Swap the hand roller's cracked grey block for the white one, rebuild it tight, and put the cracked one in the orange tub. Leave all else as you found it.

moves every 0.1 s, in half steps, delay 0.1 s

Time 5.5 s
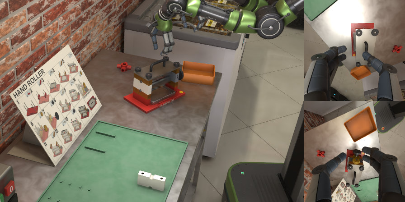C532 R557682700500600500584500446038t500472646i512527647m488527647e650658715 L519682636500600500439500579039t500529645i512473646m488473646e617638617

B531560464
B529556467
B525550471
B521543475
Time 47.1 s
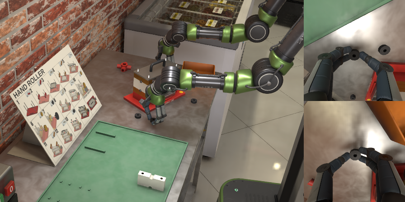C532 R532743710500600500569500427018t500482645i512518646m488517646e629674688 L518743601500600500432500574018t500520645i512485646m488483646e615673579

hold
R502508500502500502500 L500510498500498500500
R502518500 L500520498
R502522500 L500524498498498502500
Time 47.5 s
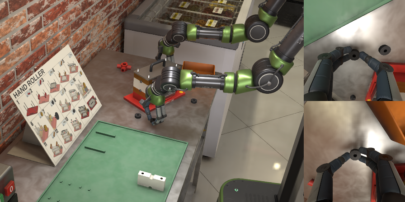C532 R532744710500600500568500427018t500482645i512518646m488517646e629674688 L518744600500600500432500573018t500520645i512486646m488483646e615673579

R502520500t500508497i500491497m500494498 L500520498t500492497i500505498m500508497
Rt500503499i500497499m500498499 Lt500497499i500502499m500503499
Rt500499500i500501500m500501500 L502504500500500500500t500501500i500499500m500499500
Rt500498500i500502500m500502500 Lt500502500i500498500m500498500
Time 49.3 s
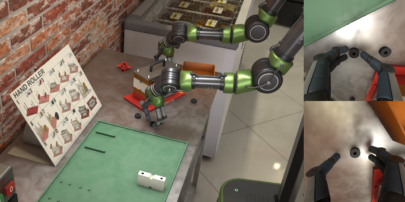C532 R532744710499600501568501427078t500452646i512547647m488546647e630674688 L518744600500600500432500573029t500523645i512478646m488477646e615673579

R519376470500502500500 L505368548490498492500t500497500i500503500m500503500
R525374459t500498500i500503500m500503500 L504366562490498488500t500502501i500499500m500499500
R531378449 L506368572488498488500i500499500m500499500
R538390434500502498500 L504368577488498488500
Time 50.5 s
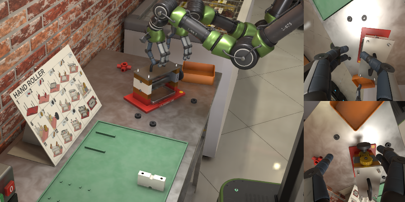C532 R543709689499600501567501426106t500438645i512561646m488561647e639677683 L519694636518597482433526569028t500523645i512478647m488478646e597660599

L509512608490500492500
L508510572495500495500
R504498497 L505508538
L505506513
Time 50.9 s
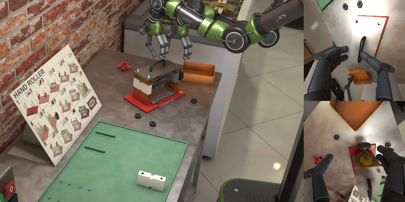C532 R543709690500600501567501426106t500438645i512561646m488561647e639677683 L520696654524594475434534567028t500523645i512478647m488478646e592651611

L502504502
hold
hold
hold
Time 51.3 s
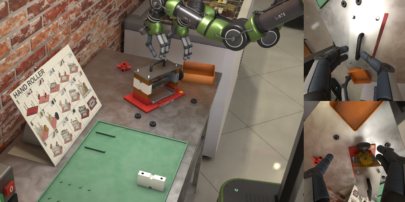C532 R544709689500600501567501426106t500438645i512561646m488561647e639677683 L520697656524594475435534567028t500523645i512478647m488478646e592650612

hold
L504516497
L506532497
L506548497
L504550497
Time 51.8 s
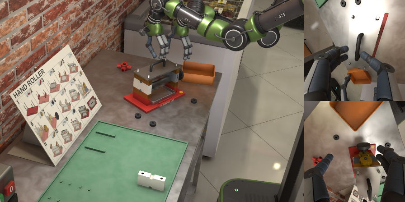C532 R544709690500600501567501426106t500438645i512561646m488561647e639677683 L520699656524594476434534567028t500523645i512478647m488478646e592650612

L502536498
hold
hold
Lt500496500i500504500m500504500
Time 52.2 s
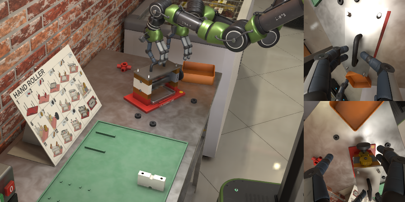C532 R544709690500600501567501426106t500438645i512561646m488561647e639677683 L521705655524594475435534567028t500523645i512478647m488478646e592651611

L504500499t500495500i500505500
Li500505500m500505500
Lt500495500i500505500m500505500
Lt500495500i500505500m500504500
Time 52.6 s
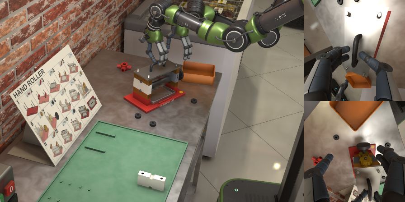C532 R544709690500600501567501426106t500438645i512561646m488561647e639677683 L521706655524594476434534567020t500519645i512482647m488481646e593651611

Lt500495500i500505500m500505500
L502498498t500495500i500505500m500505500
Lt500501500i500505500m500505500
Lt500501500i500502500m500505500
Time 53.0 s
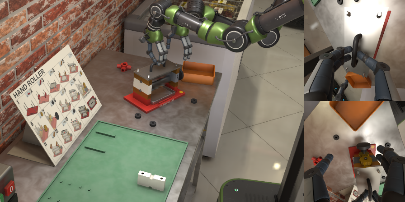C532 R544709690500600501567501426106t500438645i512561646m488561647e639677683 L521706656524594476434534567010t500514646i512487647m488487646e593651611

Lt500496499i500503499m500502499
Lt500488496i500507497m500505498
Lt500483493i500511495m500509496
Lt500482491i500513494m500512494
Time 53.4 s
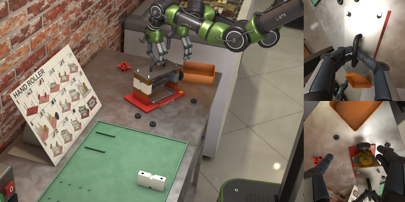C532 R544709690500600501567501426106t500438645i512561646m488561647e639677683 L521706655524594476434534567007t500513645i512489647m488489647e593651611

Lt500483492i500514494
hold
Lm500512495
hold
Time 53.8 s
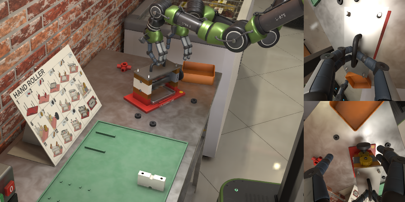C532 R544709690500600501567501426106t500438645i512561646m488561647e639677683 L521706655524594475434534567006t500512645i512489647m488489646e593651611

hold
L502498500
L502496500
L502484500
L502470498
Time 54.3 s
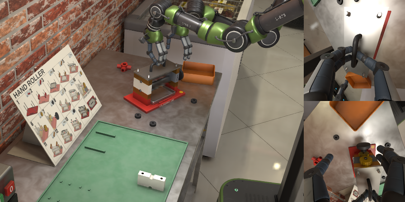C532 R544709690500600501567501426106t500438645i512561646m488561647e639677683 L521706655524594475434534567006t500512645i512489647m488489646e593651611

L502458498
L505452495
L518444478
L536444454
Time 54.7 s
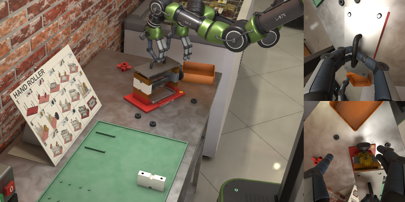C532 R544709690500600501567501426106t500438645i512561646m488561647e639677683 L521701655524594476434534567006t500512645i512489647m488489646e593651611

L559456426
L577478404
L585506392
L585534392500502498500
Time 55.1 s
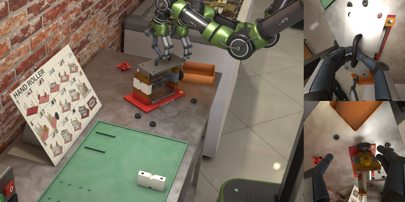C532 R544709690500600501567501426106t500438645i512561646m488561647e639677683 L527695647523594476434533568006t500512645i512489647m488489646e598658606

L575566404
L563596423
L548620442
L536632456
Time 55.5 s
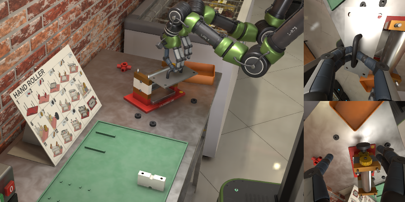C532 R544709689500600501567501426106t500438645i512561646m488561647e639677683 L539703632523594476435534568006t500512645i512489647m488489646e611669595

L530640464
L525638469500502500500
L520626476
L513606485
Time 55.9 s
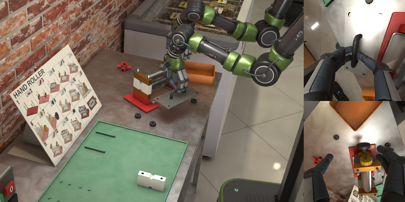C532 R544709689500600501567501426106t500438645i512561646m488561647e639677683 L543724626524594475435534568006t500512645i512489646m488489646e619673590

L509570492
L506538497
hold
hold
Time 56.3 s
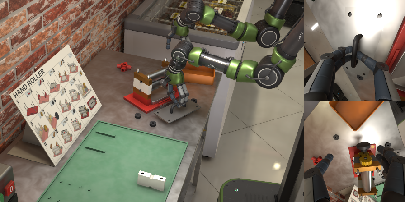C532 R544709689500600501567501426106t500438645i512561646m488561647e639677683 L545737624524594475436535569006t500512645i512489646m488489646e621674589

hold
hold
R494484481 L502508500498500500500
R484470460 L502518502496498499500
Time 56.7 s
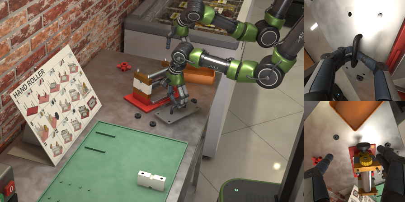C532 R544709689500600501567501426106t500438645i512561646m488561647e639677683 L545738624524594475436534569006t500512645i512489646m488489646e621674589

R470462430 L502522502
R463466411 L502520502t500488495i500511495m500510496
R462476408 L502512500t500496499i500504499m500503499
R468482417 Lt500501500i500499500m500499500
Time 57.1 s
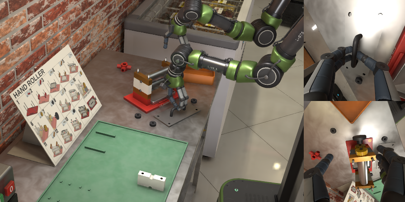C532 R539704680500600501567501426106t500438645i512561646m488561647e634675680 L545742624525593474436536567006t500512645i512489646m488489646e620674589

R479490443 Lt500502500i500498500m500498500
R490496467 L502496500t500500499i500500499m500501500
R498502488 L502480500t500500499i500499500m500499500
L502460500498506500500t500506500i500493500m500494500
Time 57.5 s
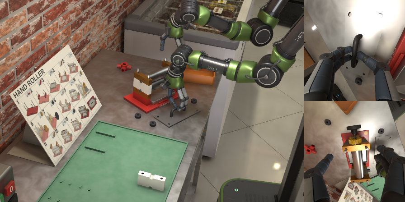C532 R536703671500600501567501426106t500438645i512561646m488561647e628673676 L545742624525593474435536567010t500514645i512487646m488487646e620674589

L504452501496528503500t500516500i500485500m500485500
L506458501495554505500t500526500i500478500m500478500
L506468501493576507500t500521500i500480500m500480500
L506474501491586508500t500511500
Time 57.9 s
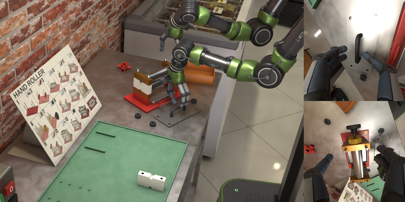C532 R535703671500600501567501426106t500438645i512561646m488561647e628673676 L545736624519593469446536576046t500534645i512471647m488471647e621674589

L504476499491590508500
L504480499489592508500i500497500m500497500
L504482499491592508500
L504482499492592510500
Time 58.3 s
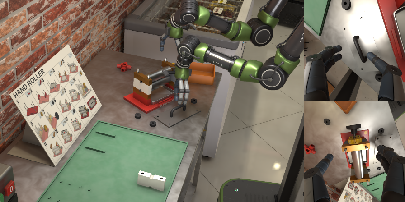C532 R535703671500600501567501426106t500438645i512561646m488561647e628673676 L545732624497592460485539591061t500540645i512462647m488462646e625675589

L506482497492592510500
L505482495492592510500
L503482495490592510500
L503484493489592508500
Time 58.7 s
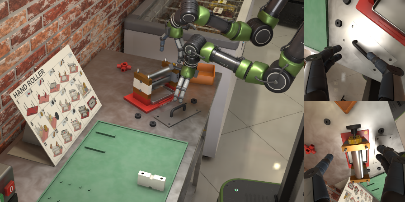C532 R536703671500600501567501426106t500438645i512561646m488561647e628673676 L545730623474589463526543586062t500540645i512461647m488461646e630677586

L501484494489592508500
L502486491491592508500
L500484492492592510500
L502486489492592510500
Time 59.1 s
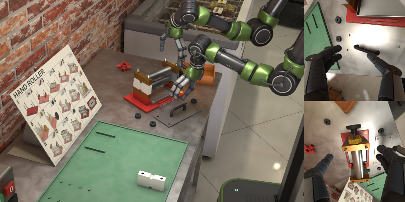C532 R535703671500600501567501426106t500438645i512561646m488561647e628673676 L544727623455586477561549562062t500540645i512461647m488461646e634678584

L500484490490592510500
L500486490489592508500
L498484490489592508500
L496486489489590508500
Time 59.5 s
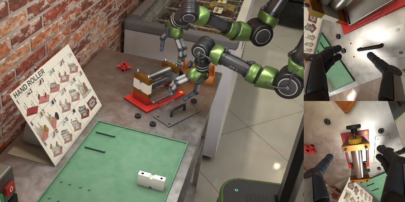C532 R536703671500600501567501426106t500438645i512561646m488561647e628673676 L544725622444583495578554530062t500540645i512461647m488461646e638679581

L496486489492592510500
L495486487492592510500
L495486487492592510500
L495486487490590510500
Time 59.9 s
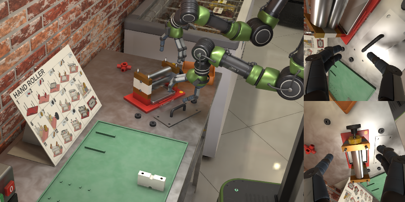C532 R535703671500600501567501426106t500438645i512561646m488561647e628673676 L543723620444580521579559483062t500540645i512461647m488461646e640679579

L496488489491578508500
L497490493493564505500
L499492494495546505500
L499494496496534503500
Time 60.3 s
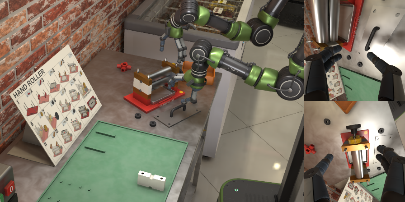C532 R535703671500600501567501426106t500438645i512561646m488561647e628673676 L542721619454580539563561451062t500540645i512461647m488461646e638679579

L501496496496522503500
hold
hold
hold
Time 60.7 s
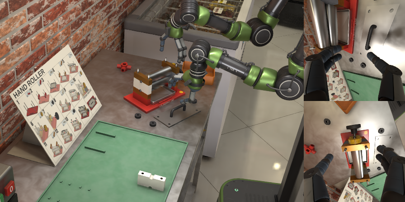C532 R535703671500600501567501426106t500438645i512561646m488561647e628673676 L542721618458580543556560443062t500540645i512461647m488461646e637679579

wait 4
L501498504
hold
hold
hold
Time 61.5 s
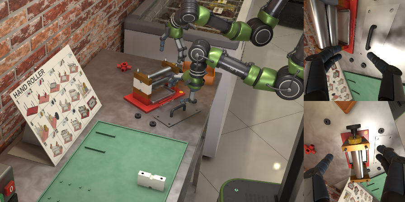C532 R536703671500600501567501426106t500438645i512561646m488561647e628673676 L542721619458580543555560443062t500540645i512461647m488461646e637679579

hold
R502516498498500500500
R503534495
R503550495
R504558497
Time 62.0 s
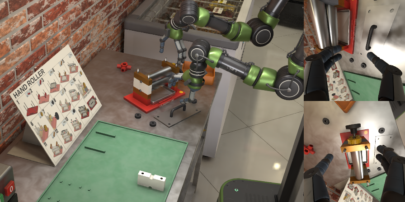C532 R535705670500600500567500425106t500438645i512561646m488561647e628673676 L542721619458580543556560443062t500540645i512461647m488461646e637679579

R500558500
R499554504
R497538505
hold
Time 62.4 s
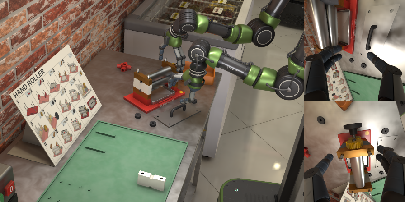C532 R535715670500600500567500426106t500438645i512561646m488561647e630674677 L542721619458580543556560443062t500540645i512461647m488461646e637679579

hold
Rt500504500i500495500m500496500
Rt500505500m500495500
Rt500505500i500495500m500495500
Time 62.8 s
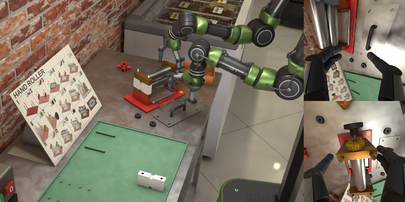C532 R535716671500600500567500426102t500440645i512559646m488559647e630674677 L542721619458580543556560443062t500540645i512461647m488461646e637679579

Rt500505500i500499500m500495500
Rt500505500m500495500
Rt500505500m500495500
Rt500505500m500501500
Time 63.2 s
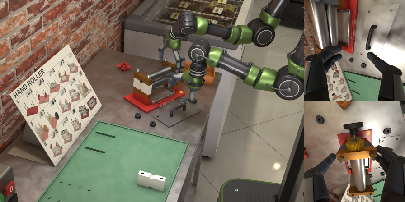C532 R535716671500600500567500426092t500447645i512558646m488554646e630674677 L542721619458580543556560443062t500540645i512461647m488461646e637679579

Rt500505500m500501500
Rt500505500
Rt500505500
Rt500501500i500498500m500499500
R502500500t500509500i500491501m500491501
Rt500518499i500484502m500484501
Rt500524497i500479501m500481500
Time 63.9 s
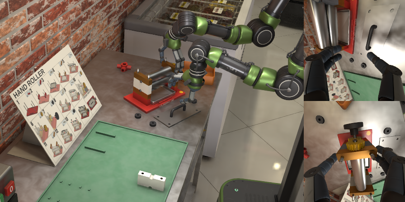C532 R535716671500600500567500425085t500453645i512557646m488552647e630674677 L542721619458580543556560443062t500540645i512461647m488461646e637679579

Ri500478501m500488500
Rt500526495i500472499m500493499
R506500499t500525496i500471499m500498500
hold
Ri500470499
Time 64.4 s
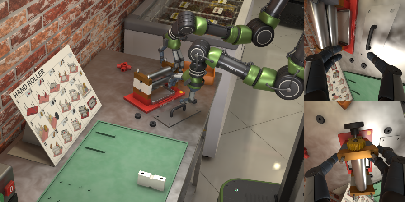C532 R534717671500600500566500425076t500456645i512558646m488540647e630674677 L542721619458580543556560443062t500540645i512461647m488461646e637679579

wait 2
R506482499
R506464499
R506446499
R506434499 L504498499
R506430499
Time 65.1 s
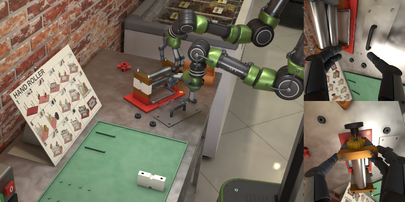C532 R534713671500600500566500425076t500456645i512558646m488540647e630674677 L541721619458580543556560443062t500540645i512461647m488461646e637679579

R510430498
R528428497500504500500
R554436496500510500500
R584474494500514500500
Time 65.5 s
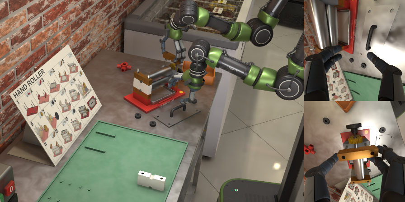C532 R535704671499600500566500425076t500456645i512559646m488540647e628673676 L542721619458580543556560443062t500540645i512461647m488461646e637679579

R606522492500518498500
R617566492500518498500
R619590492500518498500
R609608493500518500500
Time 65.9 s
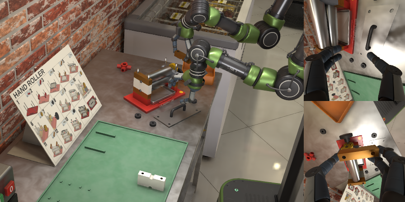C532 R547702670499600500561501421076t500457645i512559646m488540647e639677678 L542721619458580543556560443062t500540645i512461647m488461646e637679579

R595620494500520500500
R577634496500520498500
R560640497500520498500
R540632498498516498500
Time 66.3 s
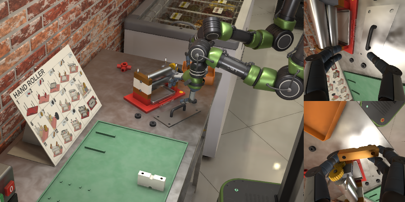C532 R564721669499600500551501414075t500457645i512559646m488540647e654679682 L542721619458580543555560443062t500540645i512461647m488461646e637679579

R526614499498514500500
R514576499
R508542498
hold
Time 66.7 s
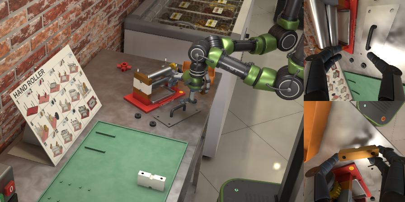C532 R569740668500600500544500410075t500457645i512559646m488540647e658680683 L542721619458580543556560443062t500540645i512461647m488461646e637679579

hold
Rm500497499
hold
hold
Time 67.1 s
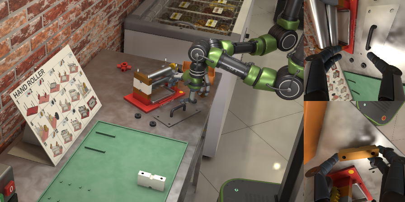C532 R569743668500600499544500410075t500457645i512559646m488540647e658680683 L542721619458580543556560443062t500540645i512461647m488461646e637679579

R499506504500502500500
R497514507500504500500
R497518507
R499516504500504502500t500517498i500476501m500499500
